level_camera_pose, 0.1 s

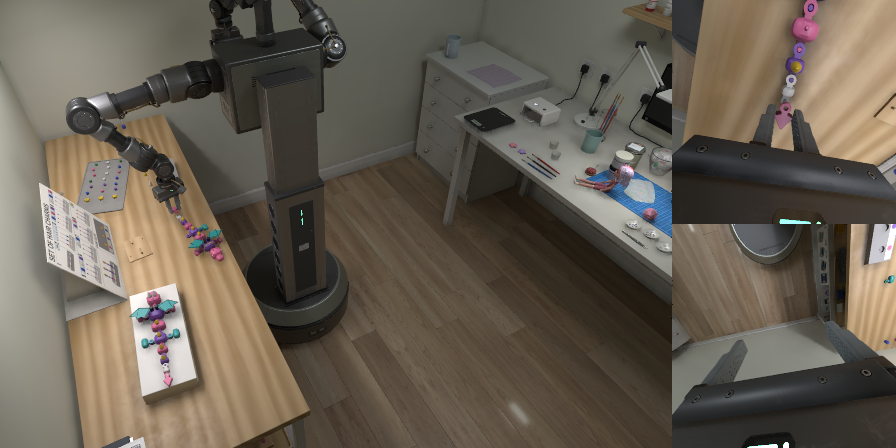R -459 882 2010, 0 100 0, -89 0 -46, 110. L -644 1260 1457, 0 100 0, -73 0 -68, 24. Base. Camera 1299, 0 68 73, 100 0 0
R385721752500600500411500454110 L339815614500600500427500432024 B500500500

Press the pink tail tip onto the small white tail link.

L339817615500600500426500433000
